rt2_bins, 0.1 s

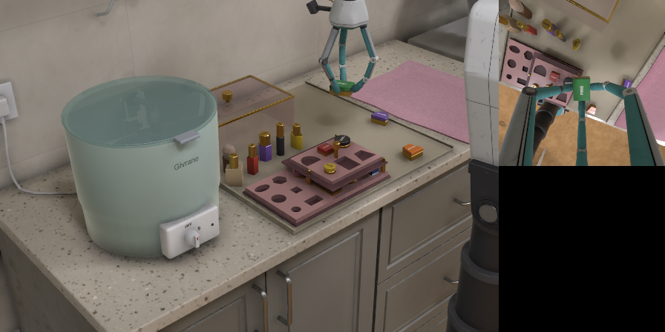R 463 -195 178, 1 0 -100, -26 -97 0, 32, tips 0 -25 199, 21 11 199, -17 10 199. Base. Camera -387 1062 879, 58 -63 -51, -75 -66 -4

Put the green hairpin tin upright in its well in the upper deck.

0 119 138 128 128 129 116 230 128 128 128 128 128 128 128 128 128 128 128 128
